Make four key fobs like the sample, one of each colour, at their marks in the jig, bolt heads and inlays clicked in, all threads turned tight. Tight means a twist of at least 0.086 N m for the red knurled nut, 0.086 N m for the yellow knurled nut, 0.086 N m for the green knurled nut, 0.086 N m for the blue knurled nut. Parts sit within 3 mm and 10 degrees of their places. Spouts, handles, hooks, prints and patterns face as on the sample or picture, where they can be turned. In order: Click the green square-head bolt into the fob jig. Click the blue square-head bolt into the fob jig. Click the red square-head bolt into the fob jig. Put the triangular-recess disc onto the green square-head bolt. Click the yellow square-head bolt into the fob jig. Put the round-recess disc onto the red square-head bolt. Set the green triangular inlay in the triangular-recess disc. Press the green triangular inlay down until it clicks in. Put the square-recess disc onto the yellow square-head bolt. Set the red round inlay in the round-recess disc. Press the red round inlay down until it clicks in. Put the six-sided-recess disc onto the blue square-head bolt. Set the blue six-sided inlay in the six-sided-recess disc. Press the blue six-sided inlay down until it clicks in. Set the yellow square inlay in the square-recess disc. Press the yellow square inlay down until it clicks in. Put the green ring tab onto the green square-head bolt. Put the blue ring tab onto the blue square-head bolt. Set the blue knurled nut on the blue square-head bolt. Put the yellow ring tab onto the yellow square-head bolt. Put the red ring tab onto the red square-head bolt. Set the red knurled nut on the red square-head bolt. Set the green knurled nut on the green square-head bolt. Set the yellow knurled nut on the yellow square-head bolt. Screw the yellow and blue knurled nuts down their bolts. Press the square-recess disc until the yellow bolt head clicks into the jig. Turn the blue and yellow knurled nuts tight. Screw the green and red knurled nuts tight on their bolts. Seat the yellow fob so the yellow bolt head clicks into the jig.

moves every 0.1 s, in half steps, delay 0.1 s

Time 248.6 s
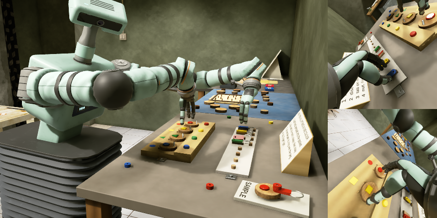C513 R520565488499600500540500592081t512490603i520589604m505589605e468524408 L573566494500600500537500593025t513480605i520442605m505442605e525538554

hold
R503480496t500505501i500496501m500498500
R512466488t500512501i500489501m500492500
R531470472t500517501i500485501m500487500
R551478458500498500500t500514500i500487500m500487500
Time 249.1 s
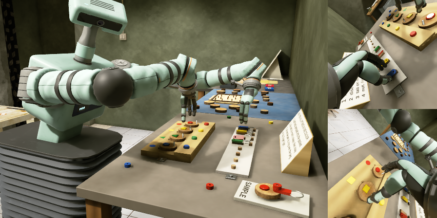C513 R521561487499600500540500592078t512495604i520584605m505587605e468523408 L573566494500600500537500593025t513480605i520442605m505442605e525538554

R564486449t500513500i500488500m500488500
R569492445t500514500i500488500m500488500
R570496442499500498500t500512500i500488500m500488500
R571498441t500504500i500495500m500488500
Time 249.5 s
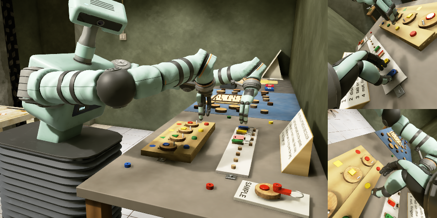C513 R535558476499600500539500592044t512512604i520567605m505571605e470524411 L573567494500600500537500593025t513480605i520442605m505442605e525538554

R571502441499498498500t500503500i500495500m500495500
R569506445t500502500m500495500
R559518452t500503500i500497500
R546528462t501501500
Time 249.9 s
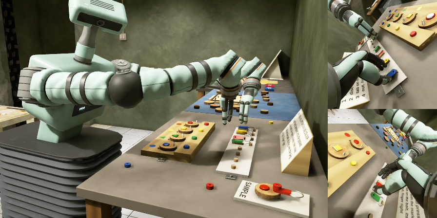C513 R553559462499600501537500593027t512519604i520559605m505560605e477526424 L573567494500600500537500593025t513480605i520442605m505442605e525538554

R524532477t500501500
R506528490t500502500i500498500m500499500
R496516497t500501500i501500500
R494504501499500498500
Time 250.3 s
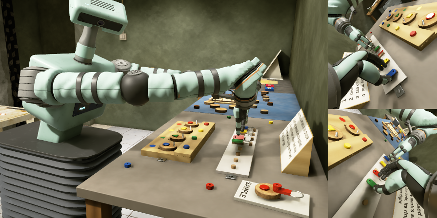C513 R558566457499600500538500593025t513520604i520558605m505558605e480527432 L573567494500600500537500593025t513480605i520442605m505442605e525538554

Ri500501500
hold
Rm500501500
hold
R491500500
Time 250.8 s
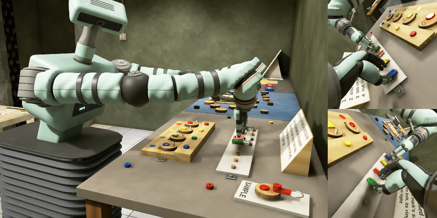C513 R559567457500600500537500593024t513521604i520558605m505558605e480528432 L573567494500600500537500593025t513480605i520442605m505442605e525538554

R488506499
R487514500
R489520501
R491520500
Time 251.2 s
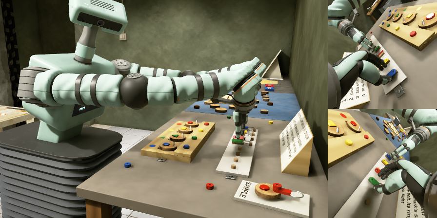C513 R558569457500600500537500593024t513521604i520558605m505558605e479530430 L573567494500600500537500593025t513480605i520442605m505442605e525538554

R492516502
R492508502499500498500
hold
hold
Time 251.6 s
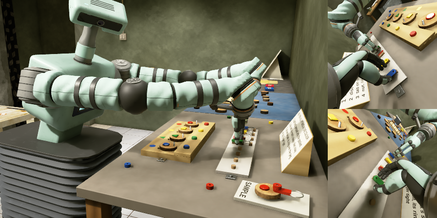C513 R558573457500600500538500593024t513521604i520558605m505558605e479532428 L573567494500600500537500593025t513480605i520442605m505442605e525538554

hold
hold
hold
R491496500
hold
